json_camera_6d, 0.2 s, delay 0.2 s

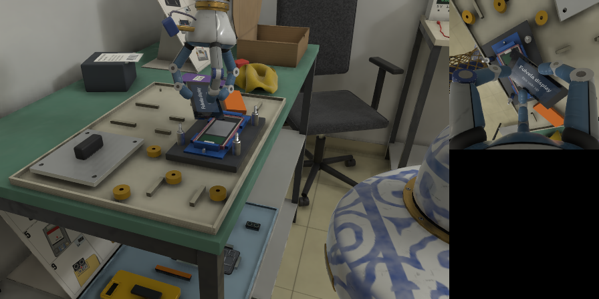R -33 -97 665, -7 96 26, -27 -27 93, 52, tips 0 -32 138, 32 16 139, -32 15 139. Base. Camera 1208, -1 -86 -51
{"arm": {"position": [-0.033, -0.097, 0.665], "rotation": [-0.960, 0.002, -0.279, -0.269, -0.268, 0.925], "gripper": 0.052, "thumb": [0.000, -0.032, 0.138], "index": [0.032, 0.016, 0.139], "middle": [-0.032, 0.015, 0.139]}, "base": [0.000, 0.000, 0.000]}

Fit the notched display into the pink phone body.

{"arm": {"position": [-0.013, -0.067, 0.659], "rotation": [-0.955, -0.162, 0.249, 0.260, -0.048, 0.964], "gripper": 0.037, "thumb": [0.000, -0.032, 0.138], "index": [0.025, 0.015, 0.137], "middle": [-0.025, 0.015, 0.137]}, "base": [0.000, 0.000, 0.000]}
